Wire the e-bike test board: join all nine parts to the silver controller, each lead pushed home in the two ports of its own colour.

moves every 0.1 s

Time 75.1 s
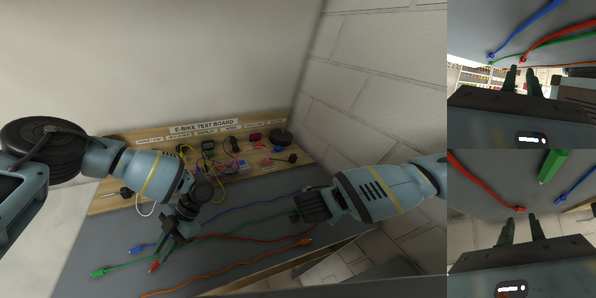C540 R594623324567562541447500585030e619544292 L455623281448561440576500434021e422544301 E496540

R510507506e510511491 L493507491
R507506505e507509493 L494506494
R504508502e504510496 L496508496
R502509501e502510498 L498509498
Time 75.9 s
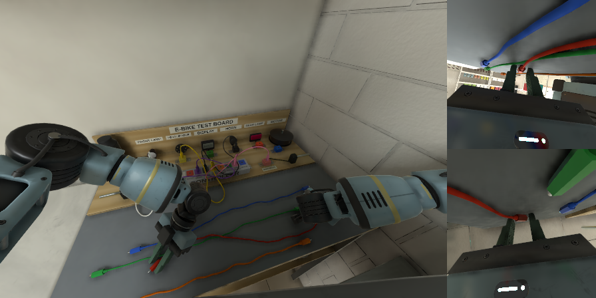C540 R598628325567562541447500585030e623551288 L452629277448561441575500434021e421547301 E496540

hold
R500500500500500500470 L500500501500500500479
hold
L500500500
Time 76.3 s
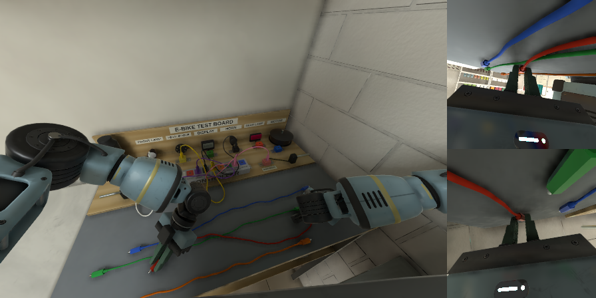C540 R598628325567562541447500585014e623551288 L452629278448561441575500434013e421547301 E496540

hold
hold
hold
R498492499500503504500 L500491500503500498500
R495482499501506507500 L501480501506499496500e490477496
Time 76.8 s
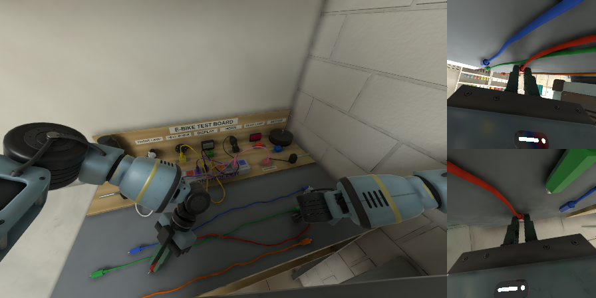C540 R598627325566563540449499586012e624551287 L452627277448563442575500434012e420545300 E496540

R491472499503508510500 L501471501508498495500e486468493
R487468499504509512500 L500466503509498494500e481466490
R476467501503510513500 L495466510511498493500e474466486
R465469505503511513500 L489467518512498493500e469468482
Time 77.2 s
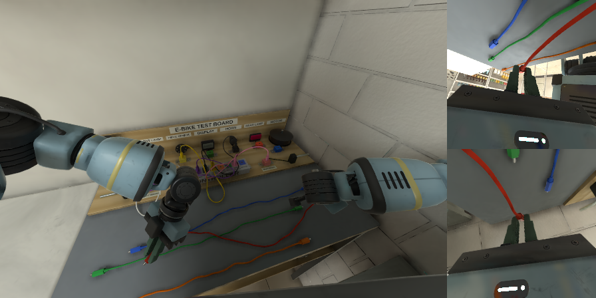C540 R591614326559572535462487591012e626545286 L451614280456575451577503436012e411531296 E496540

R457473508503510512500 L485472524511498492500e467474480
R453477509503509511500 L482476527511498492500e468479478
R451479509503508511500e470486524 L481479528511498493500
R450481510503508510500e466480524 L481480529511498494500
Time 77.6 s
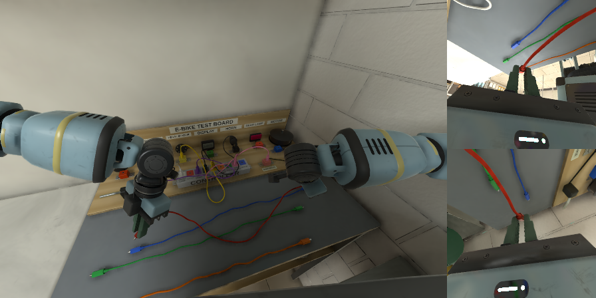C540 R571603329551580531478477595012e615540295 L444602291467587463580505440012e397521286 E496540

R450485510502508510500e465486522 L479484530511498494500
R449484511503508510500e467492519 L478484531511498494500
R449486511503508511500e467496517 L478484531511499493500
R449489511503508512500e467498516 L478486530511499493500
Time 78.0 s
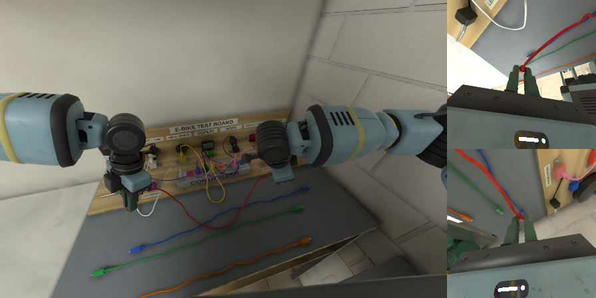C540 R552597333543585529492472596012e600536304 L436596303476594476582506443012e386519277 E496540

R448489511504509513500e468499514 L477487531511498493500
R449490511504510513500e469501512 L476489531512498493500
R451493511504511514500e471502509 L476491529512498493500
R453496510504511515500e474503507 L477493528511498493500
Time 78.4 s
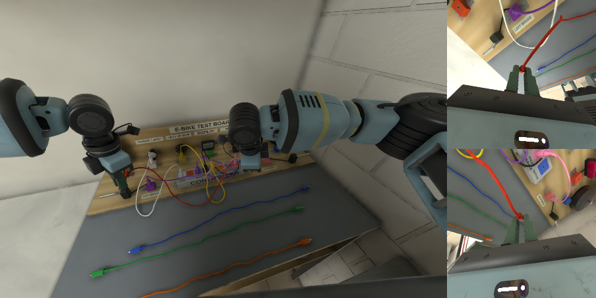C540 R526592338528592528515467593012e586535309 L424591317488599494584507446012e377520268 E496540

R456497510504510515500 L478494526511498494500
R459499509504510514500 L478496525511498494500
R462499509504511514500 L479497524510498493500
R463501508504511514500 L479498522510498494500
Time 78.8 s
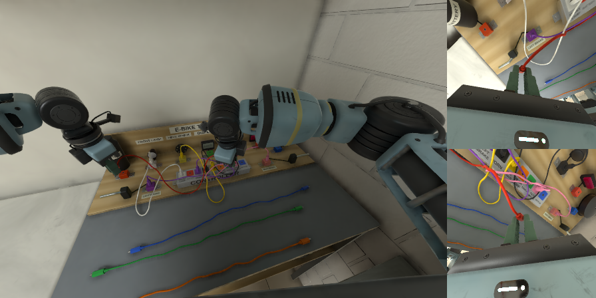C540 R508592343513594530538467587012e576538311 L414589329498600509586506450012e370525261 E496540

R465502508504511515500 L479499521510498494500
R466503508504511515500 L480500520509498494500
R467504508504511514500 L481501520509498495500
R468505507504511514500 L481502520510498495500
